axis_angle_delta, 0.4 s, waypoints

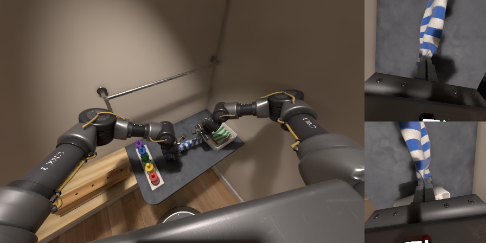R 551 -210 94, 25 20 -95, 89 34 31, 2. L 488 -42 94, 37 -12 -92, -89 -34 -31, 2. Base. Head -11 49. Camera 127 -16 772, 65 -13 -75, -20 -98 0

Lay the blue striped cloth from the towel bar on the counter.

right position: -3.0 -1.1 -3.0; rotation: 0.41 -0.91 -0.05 1.6; gripper: 0.0
left position: -3.0 -1.2 -2.9; rotation: 0.42 -0.91 0.02 1.5; gripper: 0.0
base: 0.0 0.0 0.0
